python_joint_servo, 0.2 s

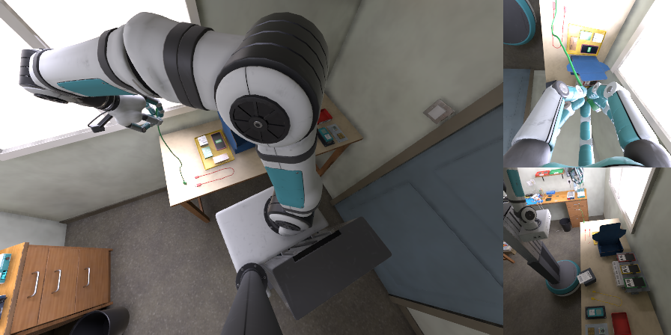R joints -45 9 97 -31 76 99, 499 266 1413, 35 -35 -87, 61 -61 50, 16, tips 0 -14 145, 11 -4 143, 13 12 145, -12 12 145, -12 -4 143. Torso joints 897. Base. Camera -2 161 1824, 42 -21 -89, -44 -90 0
arm.servo_j([-0.789, 0.163, 1.687, -0.539, 1.328, 1.720])
arm.gripper.move(0.016)
arm.move_thumb(0.000, -0.014, 0.145)
arm.move_index(0.011, -0.004, 0.143)
arm.move_middle(0.013, 0.012, 0.145)
arm.move_ring(-0.012, 0.012, 0.145)
arm.move_little(-0.012, -0.004, 0.143)
torso.move(0.897)
base.move(0.000, 0.000, 0.000)

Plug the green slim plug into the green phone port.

arm.gripper.move(0.001)
arm.move_thumb(0.000, -0.014, 0.144)
arm.move_middle(0.008, 0.011, 0.143)
arm.move_ring(-0.007, 0.010, 0.143)
base.move(-0.001, -0.009, 0.000)
